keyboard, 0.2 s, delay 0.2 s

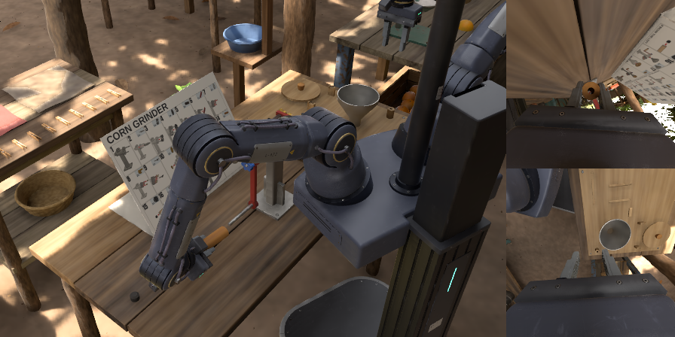R 398 707 1403, 0 100 0, -78 0 62, 42. L -126 993 895, 33 54 78, -63 -49 60, 27. Base. Camera 1856, 0 64 77, 100 1 0

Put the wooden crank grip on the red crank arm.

L> w1 x26
